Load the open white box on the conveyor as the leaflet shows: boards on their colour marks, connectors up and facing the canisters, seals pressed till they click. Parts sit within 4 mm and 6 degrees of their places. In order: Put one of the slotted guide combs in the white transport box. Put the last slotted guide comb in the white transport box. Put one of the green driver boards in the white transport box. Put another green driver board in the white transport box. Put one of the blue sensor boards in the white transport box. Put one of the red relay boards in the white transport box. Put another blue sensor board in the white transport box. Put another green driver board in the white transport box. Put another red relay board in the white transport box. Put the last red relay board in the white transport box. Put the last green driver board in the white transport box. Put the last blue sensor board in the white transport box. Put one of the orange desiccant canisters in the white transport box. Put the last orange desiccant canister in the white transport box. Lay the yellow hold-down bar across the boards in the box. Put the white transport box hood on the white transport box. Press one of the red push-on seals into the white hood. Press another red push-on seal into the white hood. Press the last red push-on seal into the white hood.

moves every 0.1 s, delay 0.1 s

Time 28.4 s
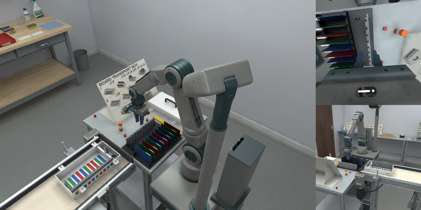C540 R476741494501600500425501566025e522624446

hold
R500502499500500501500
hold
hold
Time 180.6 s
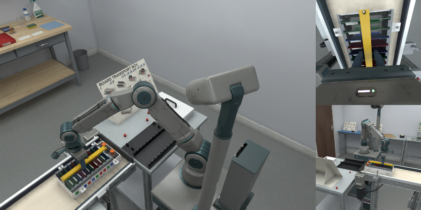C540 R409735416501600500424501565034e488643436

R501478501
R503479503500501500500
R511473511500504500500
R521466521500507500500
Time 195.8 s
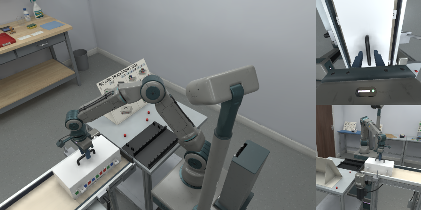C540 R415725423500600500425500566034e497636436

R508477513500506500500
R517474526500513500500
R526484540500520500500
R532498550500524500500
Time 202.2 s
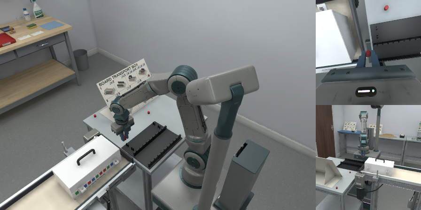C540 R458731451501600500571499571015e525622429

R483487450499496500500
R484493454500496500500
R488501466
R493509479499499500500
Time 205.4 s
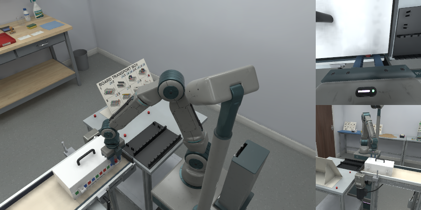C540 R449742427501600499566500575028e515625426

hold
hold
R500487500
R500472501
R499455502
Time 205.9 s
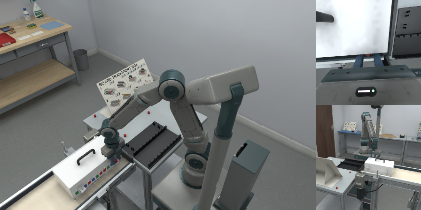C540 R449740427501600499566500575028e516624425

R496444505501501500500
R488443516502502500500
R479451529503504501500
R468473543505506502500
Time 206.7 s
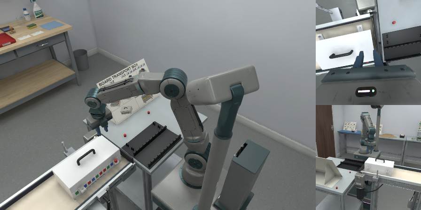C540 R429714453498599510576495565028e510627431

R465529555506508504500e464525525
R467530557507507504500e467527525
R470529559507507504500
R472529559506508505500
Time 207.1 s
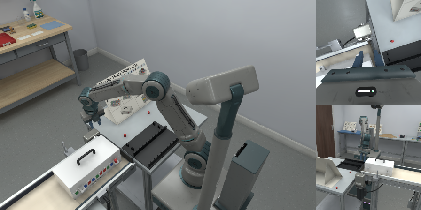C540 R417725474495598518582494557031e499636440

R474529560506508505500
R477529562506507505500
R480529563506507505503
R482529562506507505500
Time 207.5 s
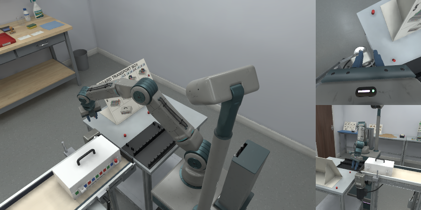C540 R405739503491596528589495546031e484655453

R484529560506507505500
R485528557505507505500
R487527554505506505500
R489525545505504504500
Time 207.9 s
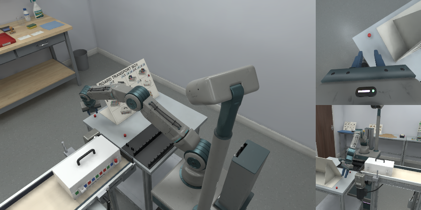C540 R399749526489593535593497537034e478670461

R491523534504503503500
R494519520502502502500
R498515509
R500508502
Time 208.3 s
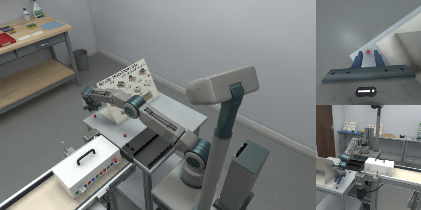C540 R395758540487591539595499532034e474688468

R500503500
hold
hold
hold
hold
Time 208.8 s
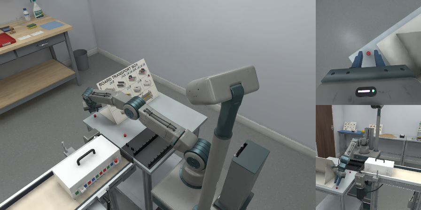C540 R395760541487591540595500532034e474689468

hold
R500507499
R500515499
R499518499
R499515500
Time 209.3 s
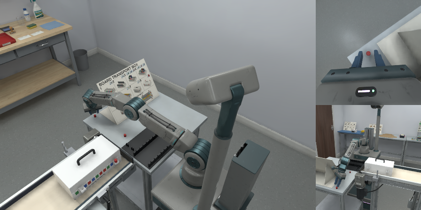C540 R395765541487591540595500532034e473691468

R500514500
R500512500
R500507500
hold
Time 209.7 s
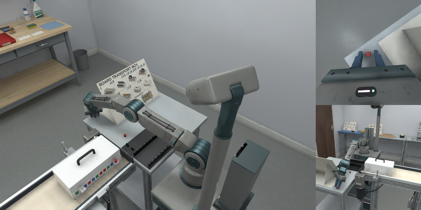C540 R395770541487591540595500532034e472694468

hold
R500500500500501500466
hold
hold
hold
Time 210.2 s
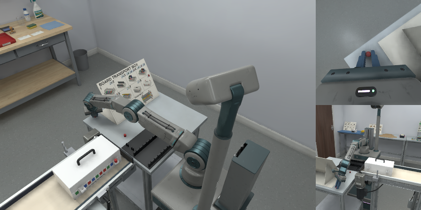C540 R395770541487591540595500531015e472695468

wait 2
R500493500
R501486499
R501478494500499500500
R502473487500498500500
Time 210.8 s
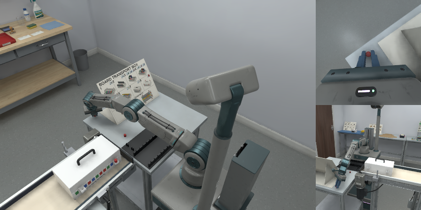C540 R395768541487591540595500531015e473692468

R504467472500497500500
R507465457499496500500
R509467446499495499500e515442473
R509473442499495499500
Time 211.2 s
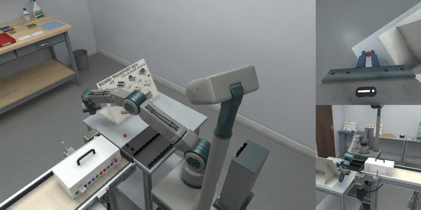C540 R396754529485591539593500536015e476673461

R509477440499494499500
R510479439499494499500
R510479438499494499500
R509479439500494499500
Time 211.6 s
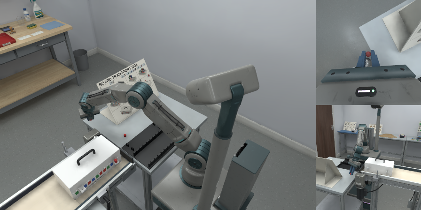C540 R401742499481591537589500545015e485648443

R509479439500494499500
R509480438499494499500
R509480438499494500500
R509479439499494500500
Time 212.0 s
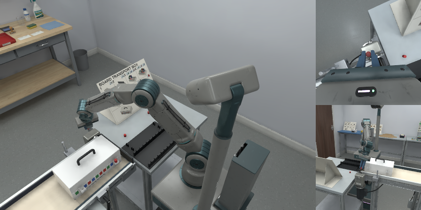C540 R404734476479591535585500552015e491639433

R509479439500494499500
R509480439500494499500
R509480438500494500500
R509479439500494500500
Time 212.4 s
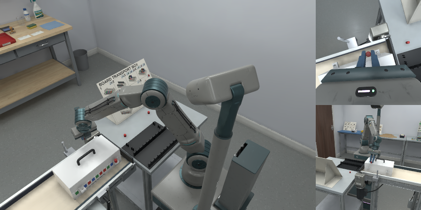C540 R407725449476591533580499560015e500631421

R509479439500494500500
R509480439500494500500
R509483440500494500500
R509487442500494499500
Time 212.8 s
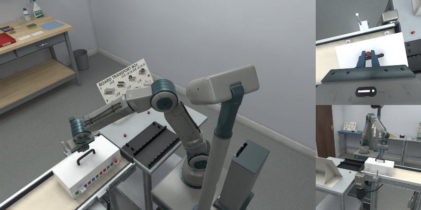C540 R411716422472591531574500567015e508627413

R508496444500494500500
R507507449500495500500
R506521460500496500500
R504531473500497500500
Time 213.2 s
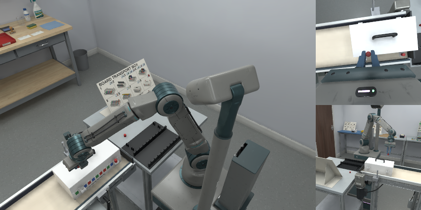C540 R415714398470591529568499573015e509626406

R502531486
R500526495
R500521499
R500516500
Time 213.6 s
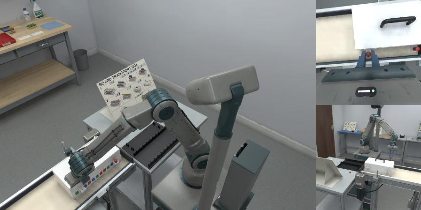C540 R416727390469591528566499575015e505629403

R500509500
hold
hold
hold
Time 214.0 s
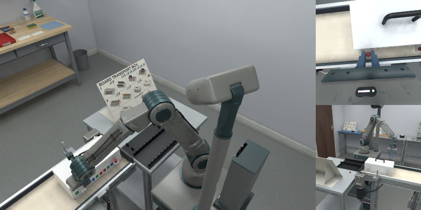C540 R415731390469591528566499575015e503631402

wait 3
R501506500
R501513500
R500516499
R500515499
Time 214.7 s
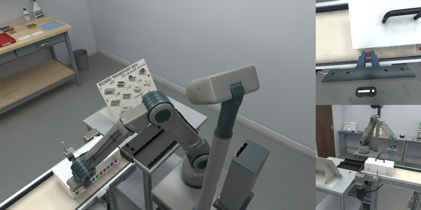C540 R416734390469591528566499575015e502631401

R500513500e494505501
R500510500
R500508501
R500508500
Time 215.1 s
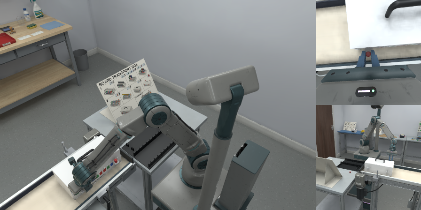C540 R415739389469591528566499575015e499633401

R500509500
R500508500
R501508500
hold
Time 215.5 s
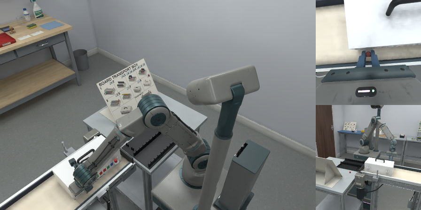C540 R415741389468591528566500575015e498634400

hold
R501504500
R501501500499500499513
R501500500
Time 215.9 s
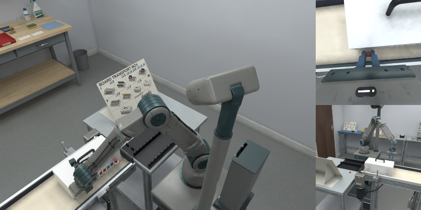C540 R415741389468591528566500575015e498634400

R501500500500500499500
hold
hold
hold
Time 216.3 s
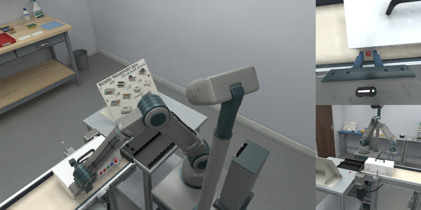C540 R416742389469591528566499575028e498634400

R500490500
R500480500
R501476501
R503476505
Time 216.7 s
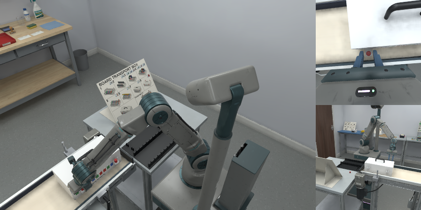C540 R416736389469591528566499575028e500633401

R510472517498500498500
R518467531497500497500
R526475544496500496500
R529489549496500495500
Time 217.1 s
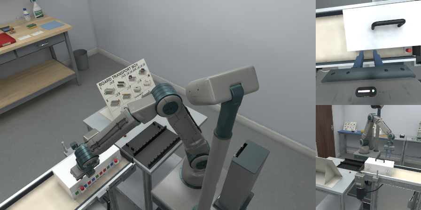C540 R423723402472593524566500575028e513625410

R524498542497500496500
R519501533498500497503
R519503534498500496500
R521505541497500496500
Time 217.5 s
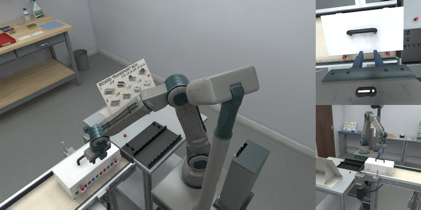C540 R432722416477595521566500575031e520622414

R524506552496500495500
R525506559495500494500
R522507563495500494500
R518507564495500495500
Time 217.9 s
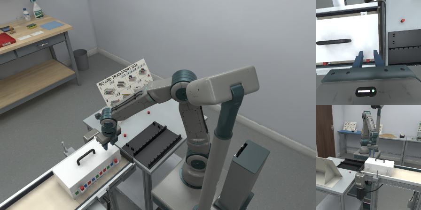C540 R443725443485598513566500575031e526621421

R514506560496500495500
R510505554497500495500
R506504543497500496500
R504505535498500497503
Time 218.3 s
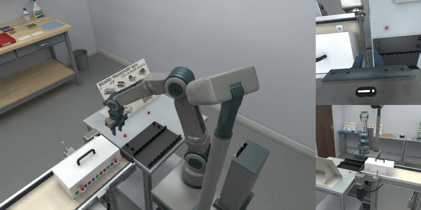C540 R448728466492599507566500575031e521623430

R504509539498500497500
R504516546497500496500
R503526546497501496500
R503534541497501497500
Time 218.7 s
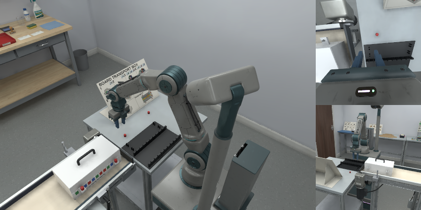C540 R450735485497600502567500575034e513629441

R503539530498500498500
R502542520
R501540511500500499500
R501536505
